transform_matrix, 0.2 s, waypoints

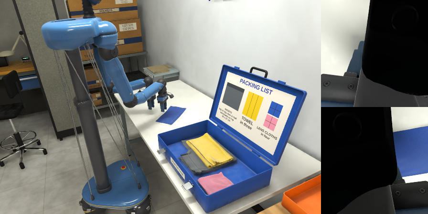R 464 -25 63, 2 2 -100, 74 67 3, 33. L 387 62 64, 3 2 -100, -74 -67 -3, 33. Base. Camera -99 -1523 850, 30 85 -43, 93 -37 -7
right matrix: -0.673 0.739 0.023 0.464 0.740 0.673 0.018 -0.025 -0.003 0.029 -1.000 0.063; gripper: 0.033
left matrix: 0.667 -0.745 0.026 0.387 -0.745 -0.666 0.023 0.062 0.000 -0.035 -0.999 0.064; gripper: 0.033
base: 0.000 0.000 0.000

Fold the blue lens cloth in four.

right matrix: -0.673 0.739 0.024 0.464 0.740 0.673 0.018 -0.026 -0.002 0.030 -1.000 0.062
left matrix: 0.667 -0.745 0.026 0.388 -0.745 -0.666 0.024 0.061 -0.001 -0.035 -0.999 0.064
base: 0.000 -0.049 0.005
